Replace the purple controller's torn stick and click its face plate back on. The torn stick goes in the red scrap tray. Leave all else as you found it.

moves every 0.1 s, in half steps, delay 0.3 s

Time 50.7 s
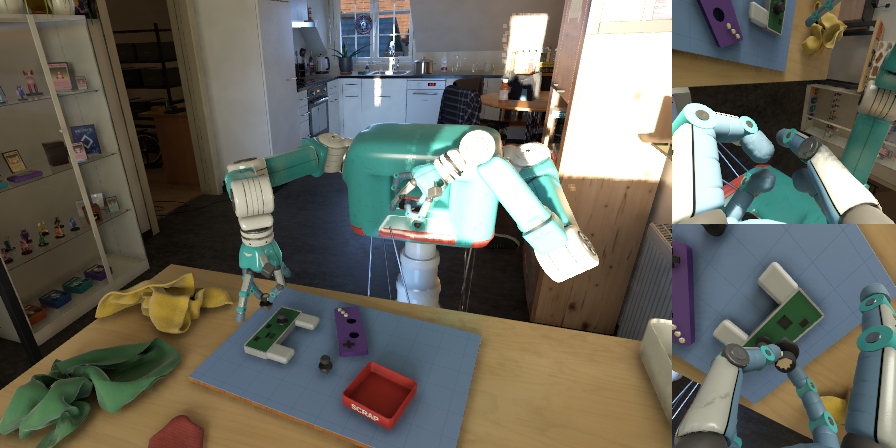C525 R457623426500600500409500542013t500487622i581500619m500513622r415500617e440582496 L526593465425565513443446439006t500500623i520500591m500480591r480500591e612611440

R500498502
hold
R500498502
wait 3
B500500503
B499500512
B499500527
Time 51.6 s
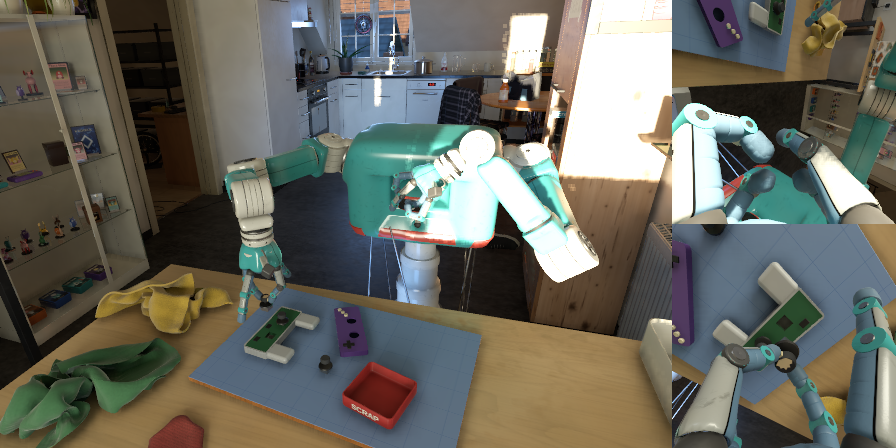C525 R457623427500600500409500542013t500487622i579500621m500513622r415500617e440583496 L526593465425565513443446439006t500500623i520500591m500480591r480500591e612611440

R504496502 B498501541
L502498500 B498502551
R502498498 L502498500 B498504560
B497506567
L502498500500498500500 B497508572
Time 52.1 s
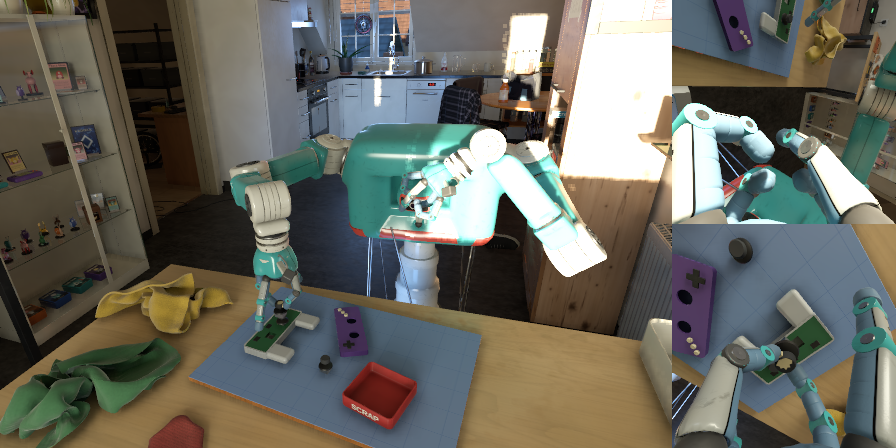C525 R470623417500600500405501532013t500487622i579500621m500513622r415500617e446583484 L535593463424565504450446433006t500500623i520500591m500480591r480500591e622611447

B497511574
R502498500 B497513573
L500498500 B497516572
B499518568
B500521561
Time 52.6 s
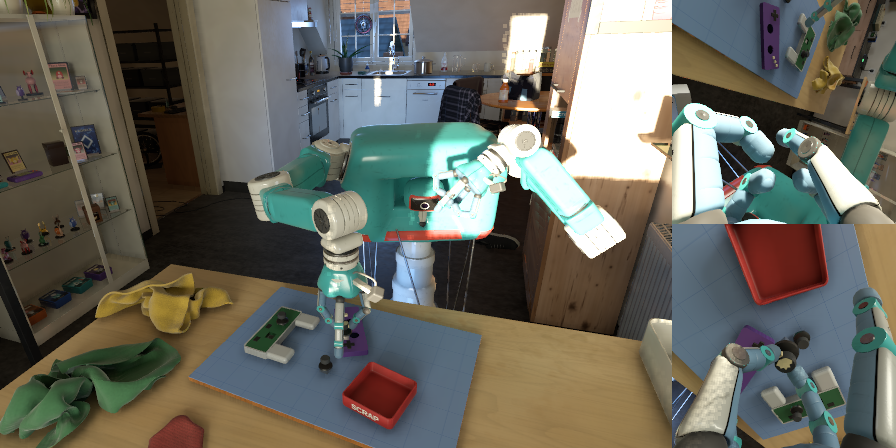C525 R503623401500600500400500507013t500487622i579500621m500513622r415500617e463583460 L554593461425565485469446422006t500500623i520500591m500480591r480500591e643611468

B501523548
B502525533
B503527517
R498498502
L496498502500502500500
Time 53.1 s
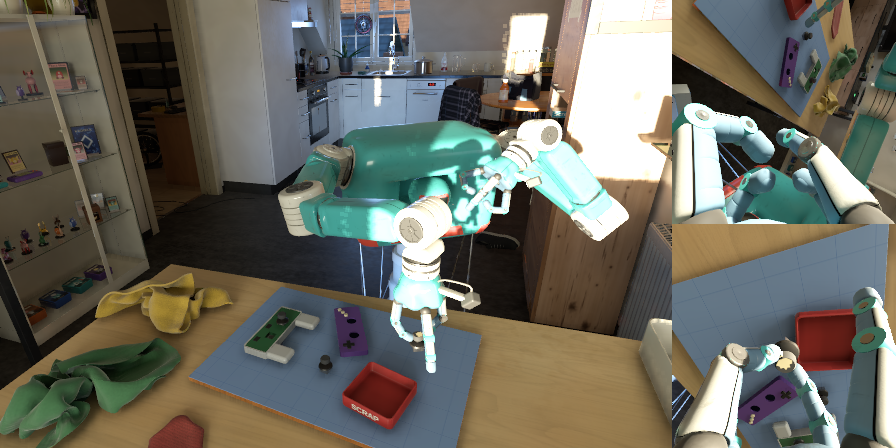C525 R532623394500600500401500487013t500487622i579500621m500513622r415500617e481583443 L570593463430565470485446417006t500500623i520500591m500480591r480500591e655611488

R496494504
hold
hold
L500496502
hold
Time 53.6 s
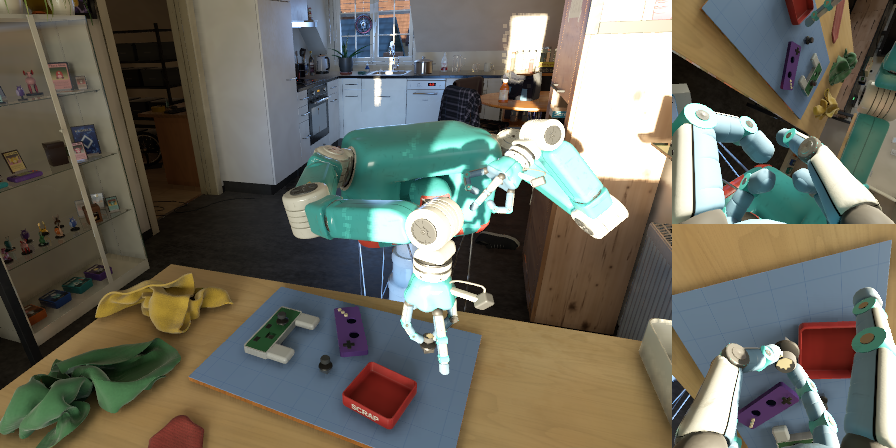C525 R532623393500600500401500487013t500487622i579500621m500513622r415500617e481583443 L570593463430565470485446417006t500500623i520500591m500480591r480500591e655611488

hold
hold
hold
R490500500500508500500 B500500500
R480506497500518500500
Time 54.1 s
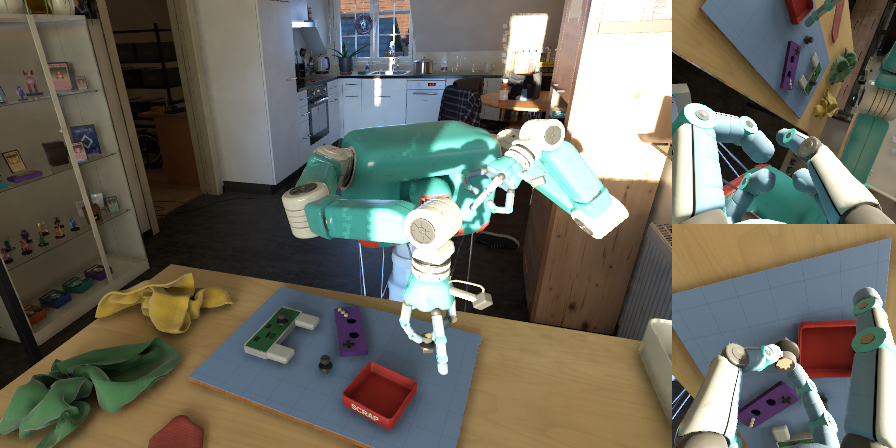C525 R532623393500600500401500487013t500487622i579500621m500513622r415500617e481583443 L570593463430565470485446417006t500500623i520500591m500480591r480500591e655611488

R470508497500524500500
R462512490500532500500
R460516490500536500500
R458514492500536500500
R458512492500536500500
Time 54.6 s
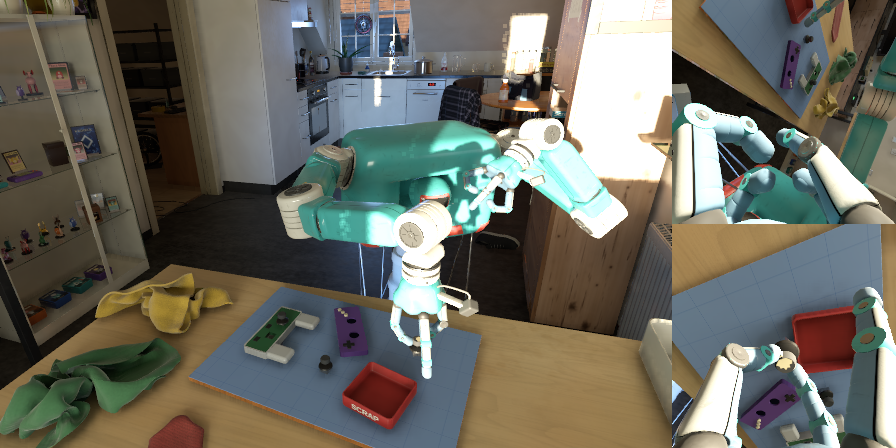C525 R526626392500600500400500505013t500487622i579500621m500513622r415500617e476584444 L570593463430565470485446417006t500500623i520500591m500480591r480500591e655611488

R458516492500536500500
R460518492500534500500
R462520492500532500500
R476530495500520502500
R488536498500508502500
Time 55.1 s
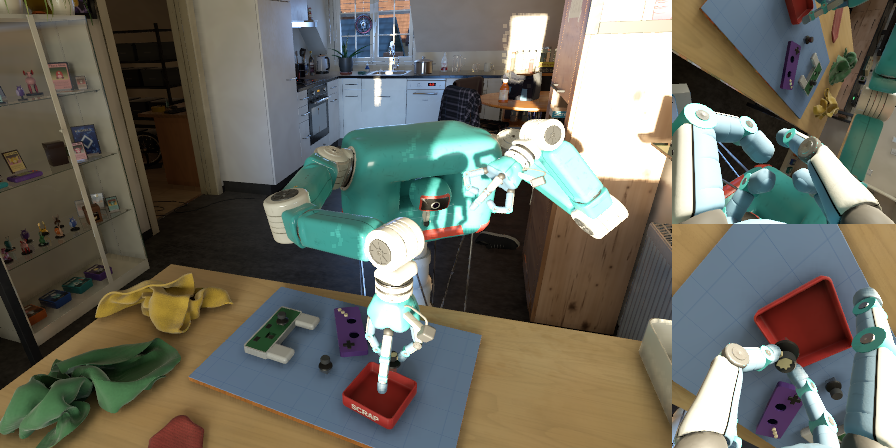C525 R515631389500600500408500538013t500487622i579500621m500513622r415500617e469587445 L570593463430565471485446417006t500500623i520500591m500480591r480500591e655611488

R498524502500502500500
R500506502
R500496502
hold
hold
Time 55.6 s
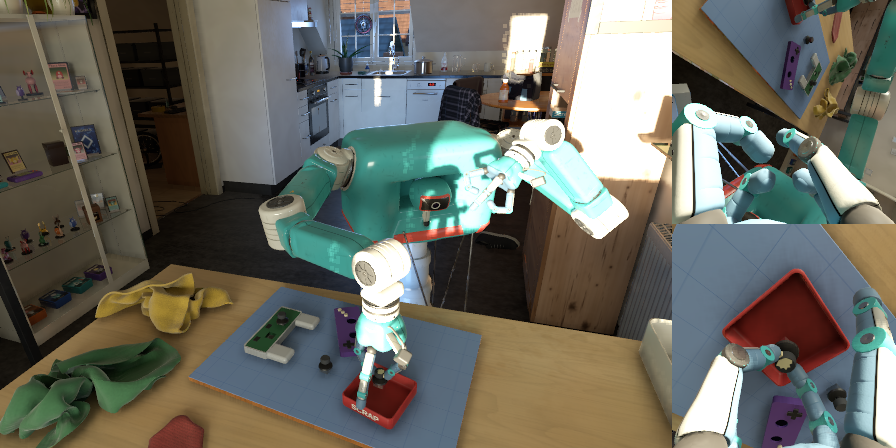C525 R512638388500600500412500547013t500487622i579500621m500513622r415500617e468590445 L570593463430565470485446417006t500500623i520500591m500480591r480500591e655611488

hold
R498510502
R496524502
R498526502
R500520502t500512493m500483490
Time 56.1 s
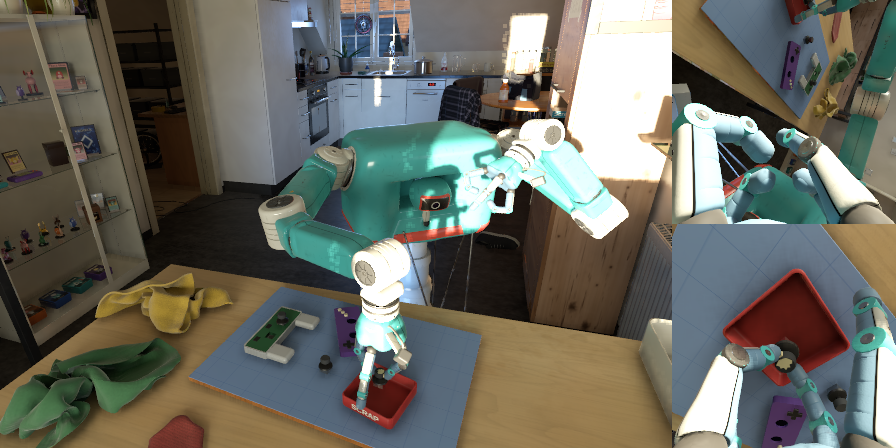C525 R511639388500600500412500547013t500487622i579500621m500513622r415500617e467590445 L570593463430565470485446417006t500500623i520500591m500480591r480500591e655611488

R500510502t500504498m500494497
R498502502t500499500m500501500
Rt500498500m500502500
Rt500497500m500503500
Rt500496500m500504500
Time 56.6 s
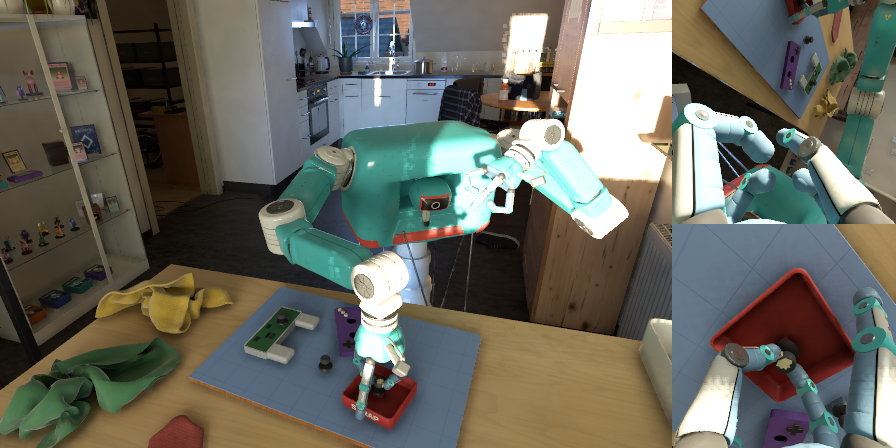C525 R511644388500600500412500547015t500486623i579500621m500514623r415500617e467593446 L570593463430565470485446417006t500500623i520500591m500480591r480500591e655611488

Rt500494500i509500495m500506500r495500496
Rt500496500i513500492
Ri512500491r491500493
R500492500t500499500i508500494
R500476502i506500495
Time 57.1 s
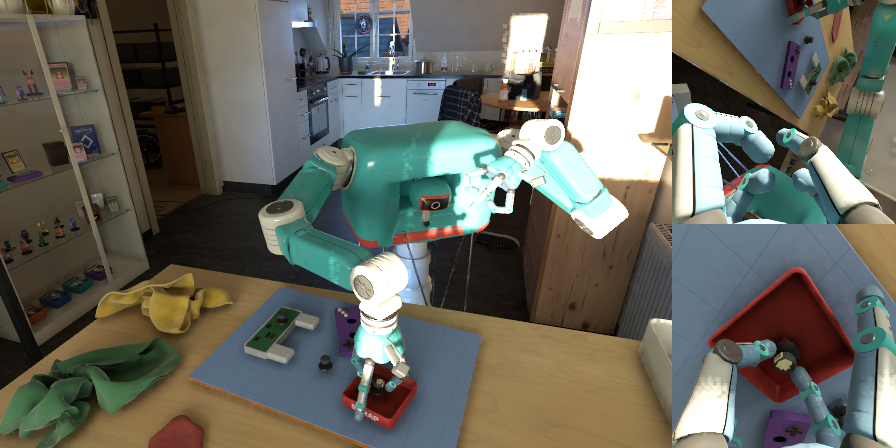C525 R511644388500600500412500547027t500479623i586500617m500520623r413500616e467593446 L570593463430565470485446417006t500500623i520500591m500480591r480500591e655611488

R496460506t500498500i506500495m500501500
R473458519500502500500i503500497r497500497
R446468536500504500500i502500498r498500498
R428484547500506500500
R422494551r497500497
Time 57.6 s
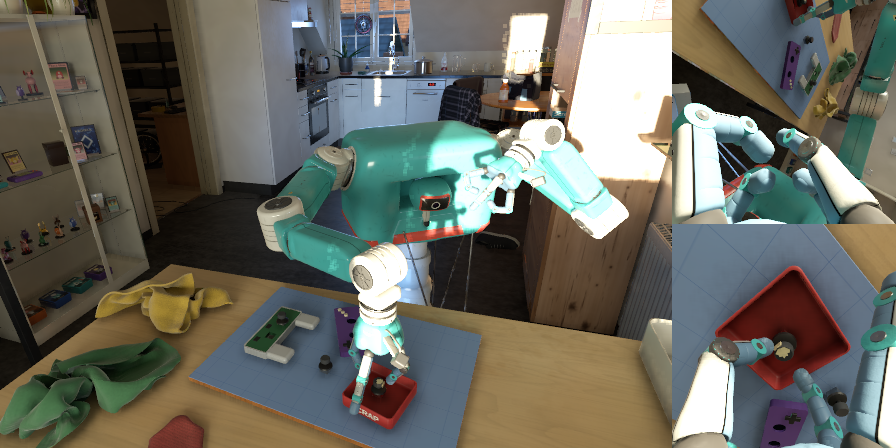C525 R509638390500600500412500547031t500477623i595500610m500522623r405500610e464590446 L570593463430565471485446417006t500500623i520500591m500480591r480500591e655611488

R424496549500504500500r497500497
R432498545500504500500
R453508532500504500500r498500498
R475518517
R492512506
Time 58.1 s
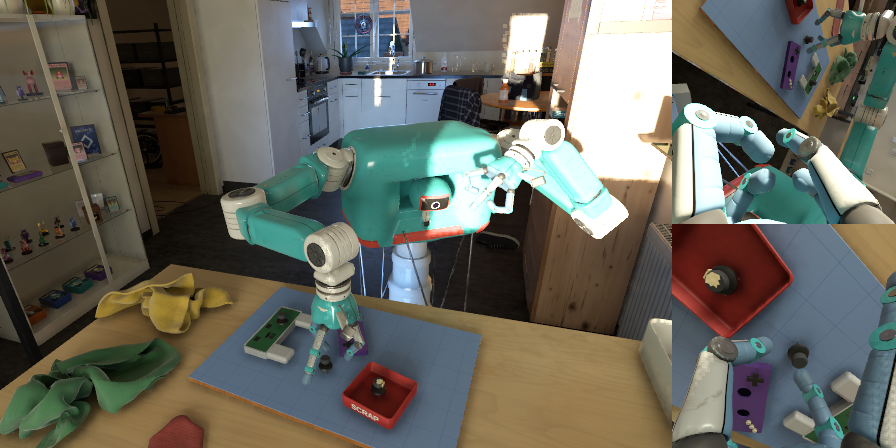C525 R489636402500600499414500551032t500477623i596500609m500522623r406500610e442588457 L570593463430565471485446417006t500500623i520500591m500480591r480500591e655611488

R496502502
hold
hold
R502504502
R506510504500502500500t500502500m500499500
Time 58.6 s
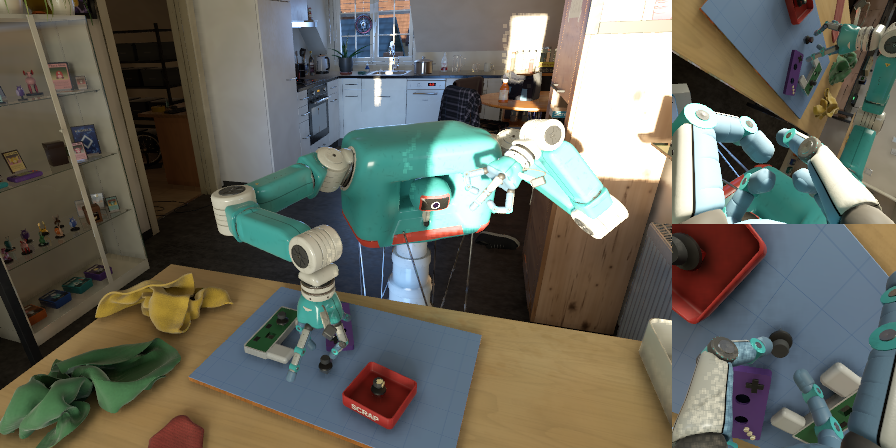C525 R485639404500600500414500552032t500477623i596500609m500522623r406500611e439588460 L570593463430565470485446417006t500500623i520500591m500480591r480500591e655611488

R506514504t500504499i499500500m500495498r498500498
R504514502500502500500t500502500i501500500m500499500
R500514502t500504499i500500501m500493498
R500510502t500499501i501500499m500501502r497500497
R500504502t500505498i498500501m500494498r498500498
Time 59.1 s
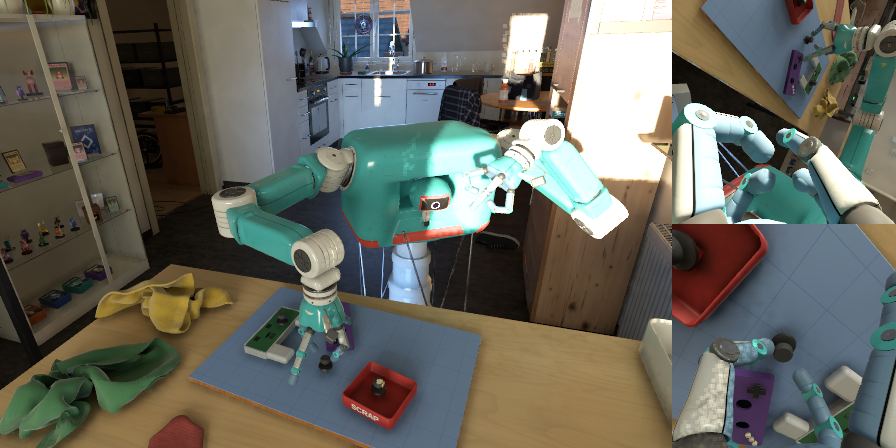C525 R487642405500600500415500553027t500480622i595500609m500520622r407500611e439590460 L570593463430565470485446417006t500500623i520500591m500480591r480500591e655611488

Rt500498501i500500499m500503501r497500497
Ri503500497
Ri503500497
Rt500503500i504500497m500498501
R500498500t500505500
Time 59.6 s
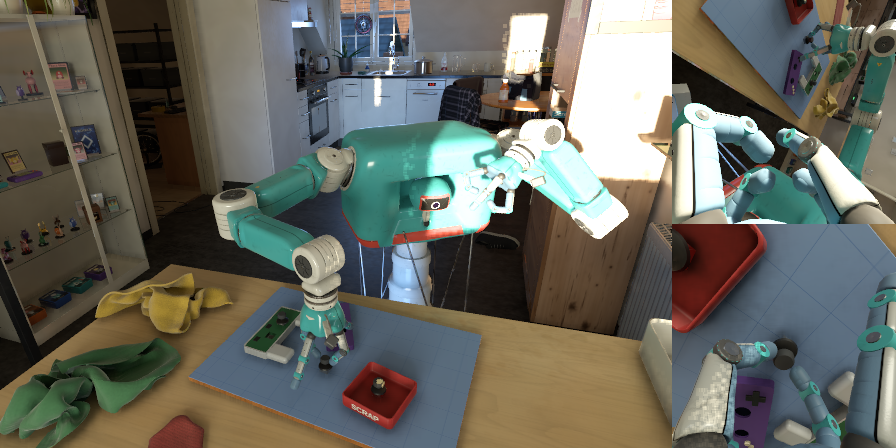C525 R486644405500600500415500553025t500480623i593500612m500519622r407500612e439591460 L570593463430565470485446417006t500500623i520500591m500480591r480500591e655611488

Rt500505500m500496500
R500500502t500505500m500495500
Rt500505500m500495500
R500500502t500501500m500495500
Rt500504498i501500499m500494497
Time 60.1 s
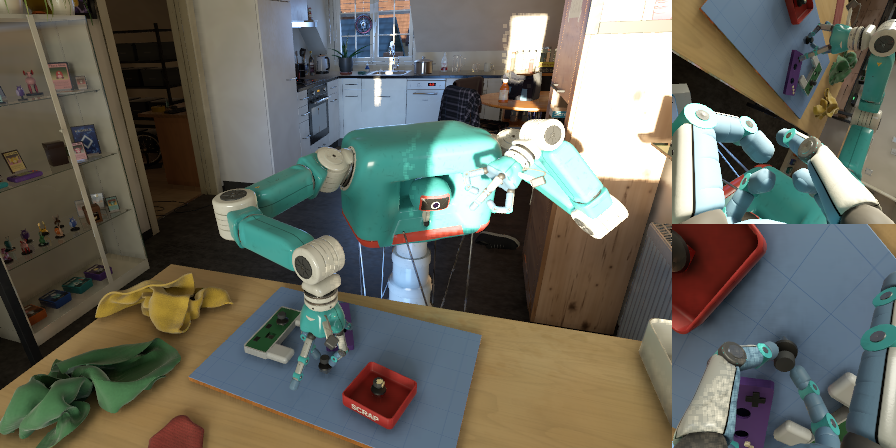C525 R487644405500600500415500553018t500485623i595500610m500516623r407500612e439591460 L570593463430565470485446417006t500500623i520500591m500480591r480500591e655611488

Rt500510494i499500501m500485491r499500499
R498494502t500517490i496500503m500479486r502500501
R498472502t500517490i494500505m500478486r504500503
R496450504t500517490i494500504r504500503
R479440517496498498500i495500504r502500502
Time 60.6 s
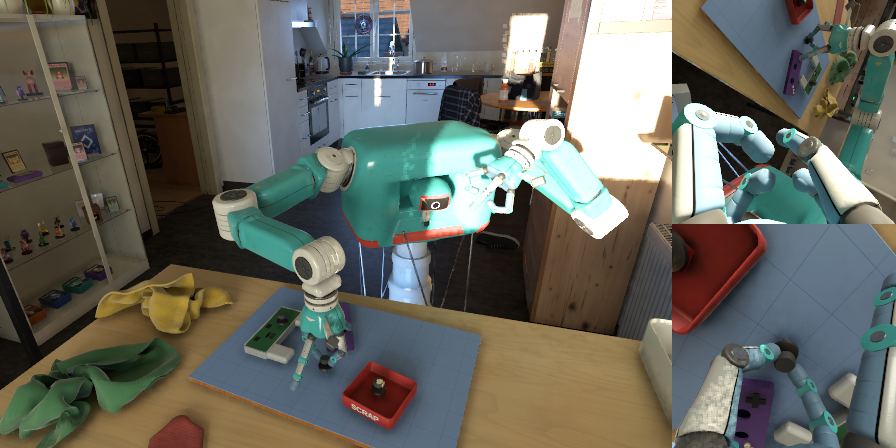C525 R486644405500600500415500553013t500486623i593500611m500513622r409500613e439591460 L570593463430565470485446417006t500500623i520500591m500480591r480500591e655611488

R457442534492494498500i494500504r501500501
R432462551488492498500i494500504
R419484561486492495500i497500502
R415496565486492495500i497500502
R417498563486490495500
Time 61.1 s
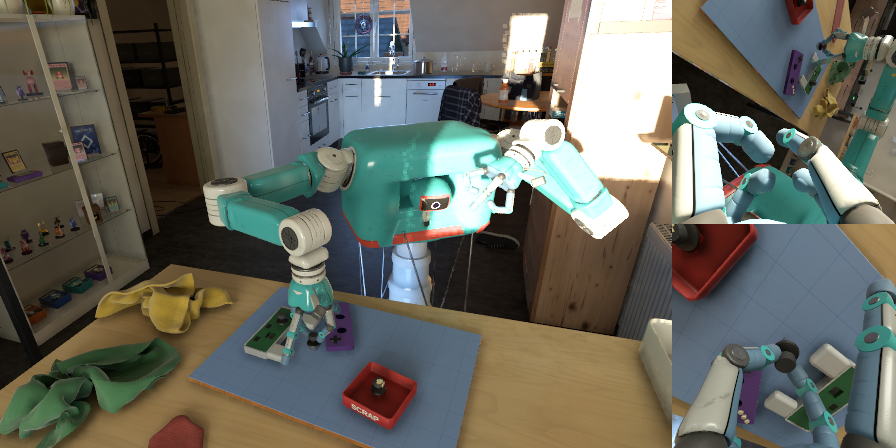C525 R478632411501600494413504550013t500487623i585500618m500513622r414500617e430583469 L570593463430565471485446417006t500500623i520500591m500480591r480500591e655611488

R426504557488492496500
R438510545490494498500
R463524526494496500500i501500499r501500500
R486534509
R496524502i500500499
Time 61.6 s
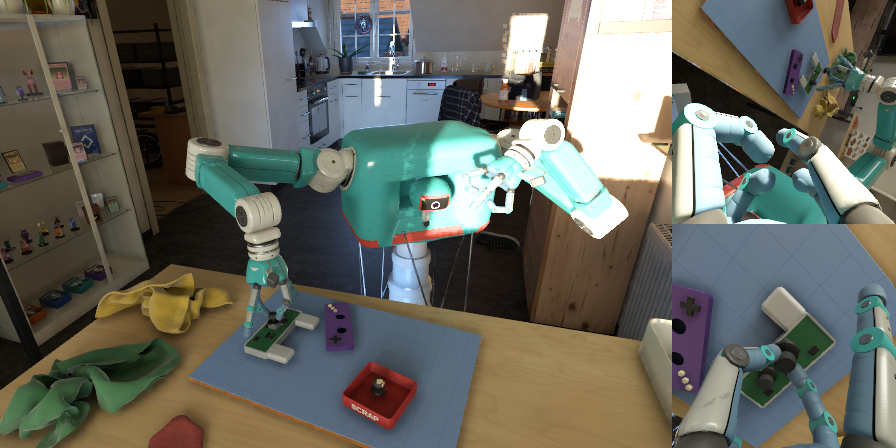C525 R457633426506598483410513542013t500487623i582500619m500513622r415500617e417566496 L570593463430565471485446418006t500500623i520500591m500480591r480500591e655611488

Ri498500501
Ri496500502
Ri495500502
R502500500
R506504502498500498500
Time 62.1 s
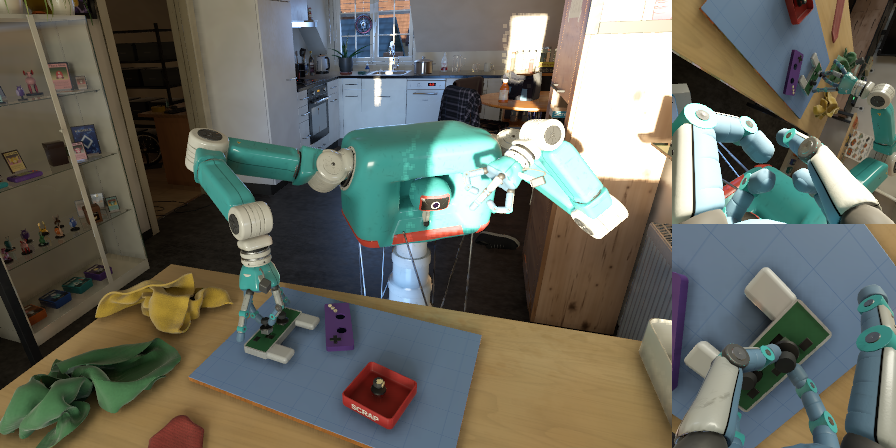C525 R455638427506598482410513541013t500487623i580500620m500513622r419500620e416565497 L570593463430565470485446417006t500500623i520500591m500480591r480500591e655611488

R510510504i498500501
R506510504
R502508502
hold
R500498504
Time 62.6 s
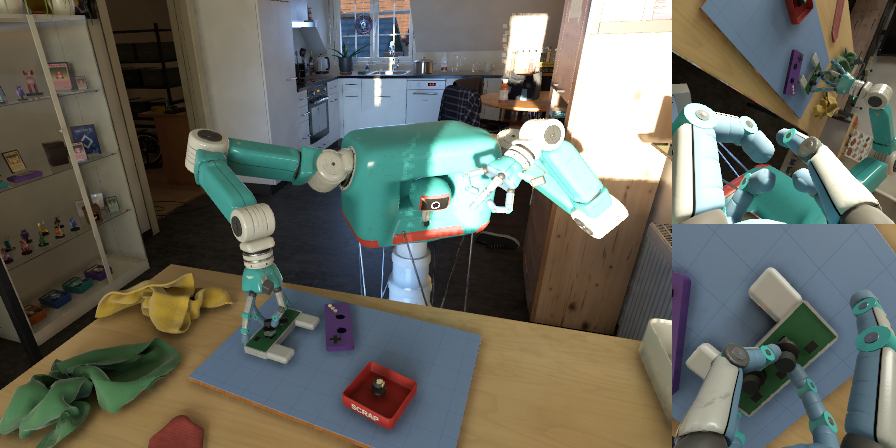C525 R457640428507598481410514541013t500487623i576500622m500513622r420500620e416566496 L570593463430565470485446417006t500500623i520500591m500480591r480500591e655611488

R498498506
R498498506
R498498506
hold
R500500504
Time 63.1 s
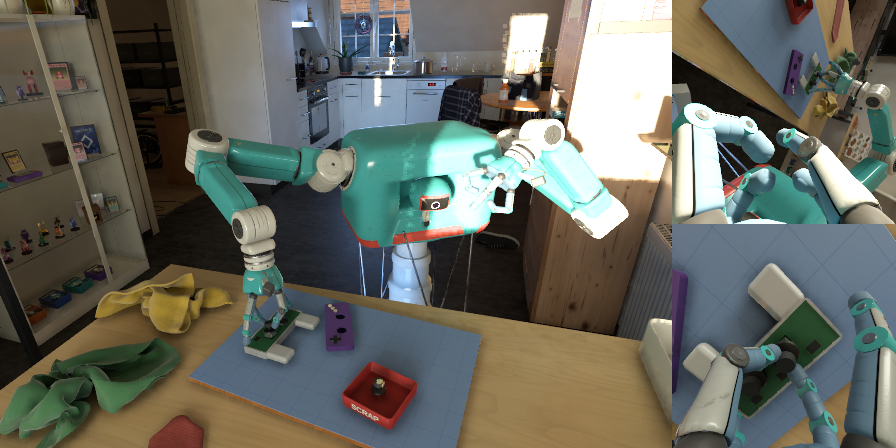C525 R457641429507598481410514541013t500487623i575500622m500513622r420500620e416566497 L570593463430565470485446417006t500500623i520500591m500480591r480500591e655611488

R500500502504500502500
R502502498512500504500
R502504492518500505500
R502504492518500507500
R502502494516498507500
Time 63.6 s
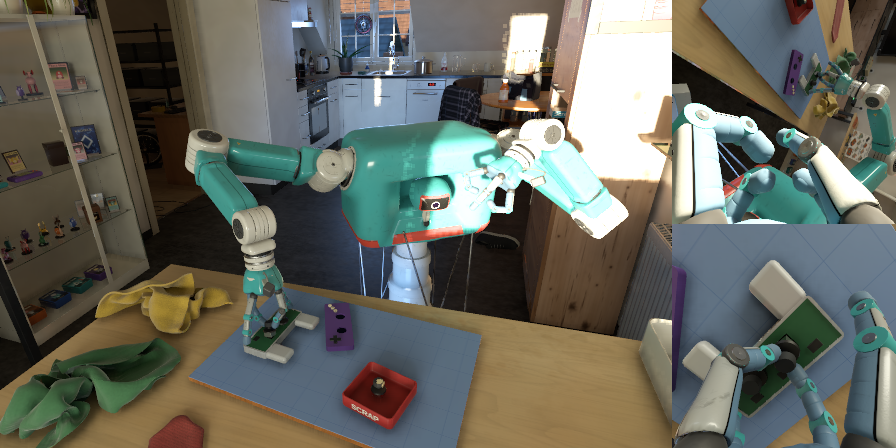C525 R457641429505599485410511542013t500487623i575500622m500513622r420500620e416568495 L570593463430565470485446418006t500500623i520500591m500480591r480500591e655611488

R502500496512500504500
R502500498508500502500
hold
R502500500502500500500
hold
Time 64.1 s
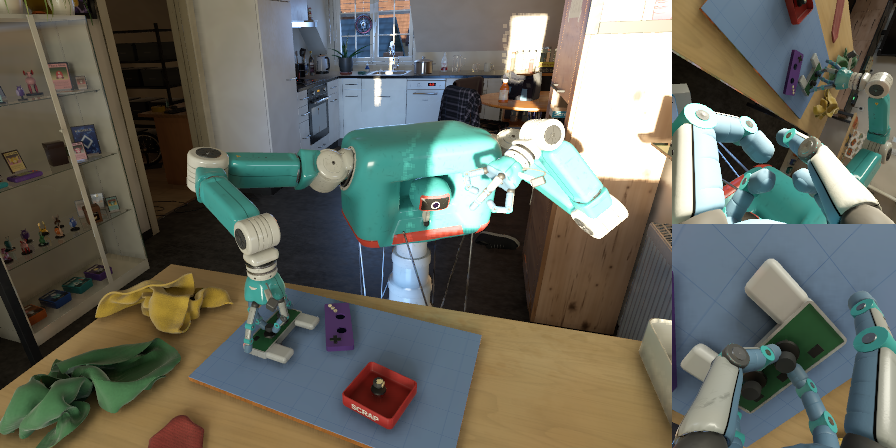C525 R457643427501600498409501542013t500487623i575500622m500513622r420500620e418575488 L570593463430565470485446417006t500500623i520500591m500480591r480500591e655611488

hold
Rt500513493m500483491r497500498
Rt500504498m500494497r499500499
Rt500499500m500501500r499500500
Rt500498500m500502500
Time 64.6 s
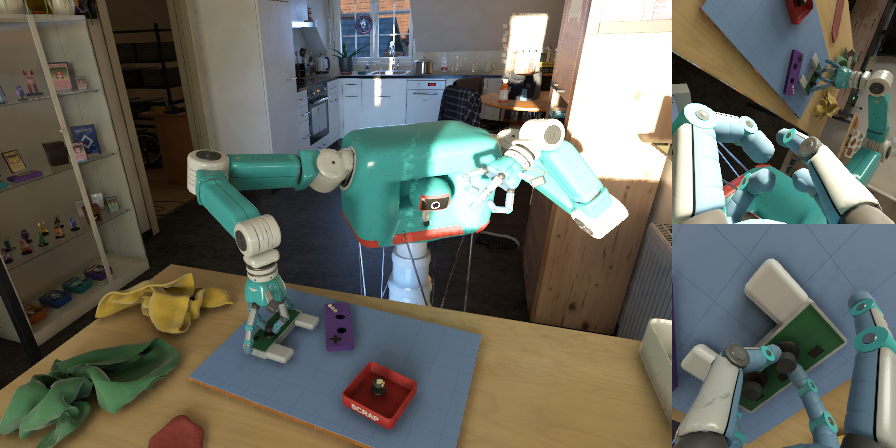C525 R457643427501600499409501543013t500487623i575500622m500513622r420500620e418575487 L570593463430565470485446418006t500500623i520500591m500480591r480500591e655611488

R500498502t500497500m500502500
R500494502t500496500m500503500
R502474502t500488500i510500495m500512500r492500495
R508458504498496500500t500480500i514500492m500520500r489500492
R534464511500486500500t500478500i516500490m500522500r490500493
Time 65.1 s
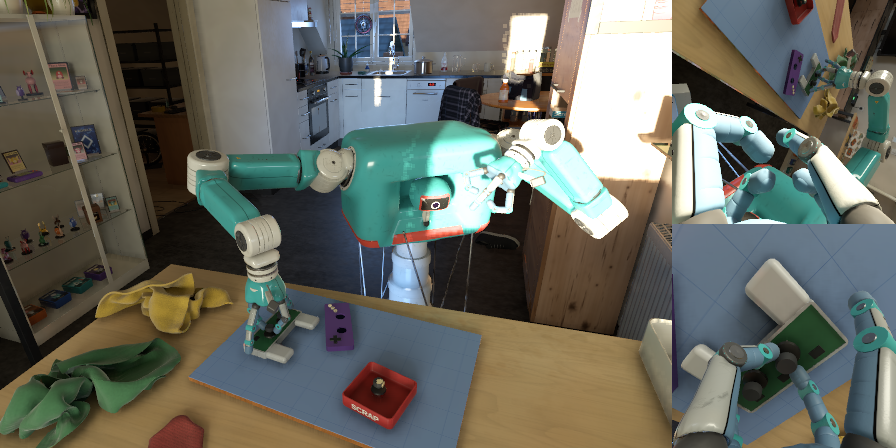C525 R457643427501600499409501542020t500484623i575500622m500517623r419500620e418575487 L570593463430565470485446417006t500500623i520500591m500480591r480500591e655611488

R563480519500474500500i512500492r496500497
R581490521500468502500i508500494r497500497
R583494523500466502500i505500496r496500497
R585496524502466500500r495500495
R583500523502466500500i502500498r495500496
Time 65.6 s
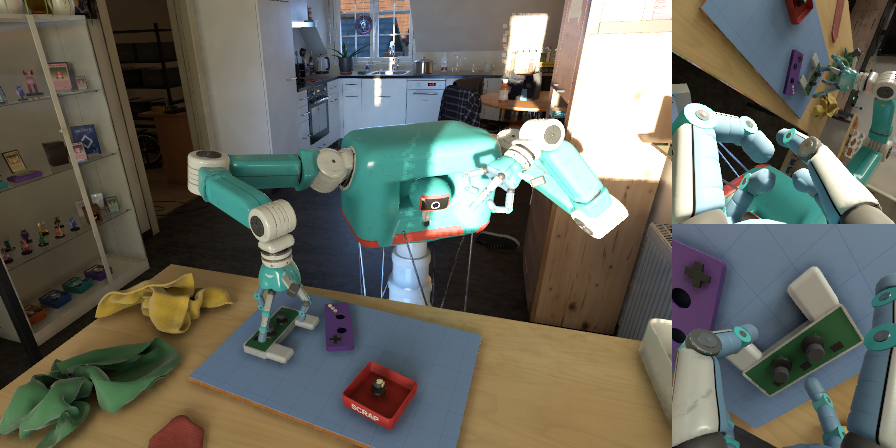C525 R469636430500600499404501527068t500459623i594500611m500540623r410500614e420576484 L570593463430565470485446417006t500500623i520500591m500480591r480500591e655611488

R577506523500468500500
R567514521500474500500r498500498
R541524514500484500500i502500498
R514532505
R500522502r497500497
